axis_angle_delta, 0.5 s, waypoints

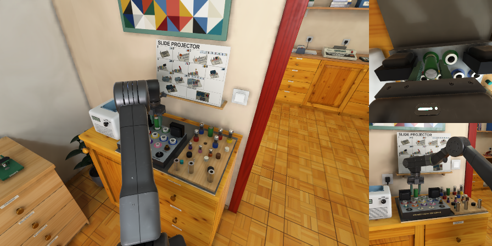R 746 -200 98, 0 0 -100, -76 -65 0, 42. Base. Camera -86 -34 689, 75 -31 -58, -38 -92 0

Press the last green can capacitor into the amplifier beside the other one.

position: -0.2 -0.5 5.4; rotation: 0.62 0.77 -0.14 0.1
base: 0.0 0.0 0.0
